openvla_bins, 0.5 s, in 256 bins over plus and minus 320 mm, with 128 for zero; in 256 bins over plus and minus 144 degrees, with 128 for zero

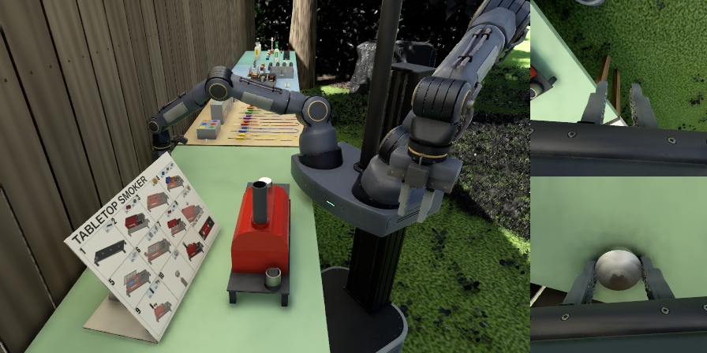R -405 -6 1377, 0 88 48, 37 44 -82, 50. L 289 69 652, 1 88 48, 77 30 -56, 26. Base. Camera 675, -1 -88 -48

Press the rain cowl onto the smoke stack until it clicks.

128 113 120 128 128 128 95 128 128 128 128 128 128 60 128 128 128
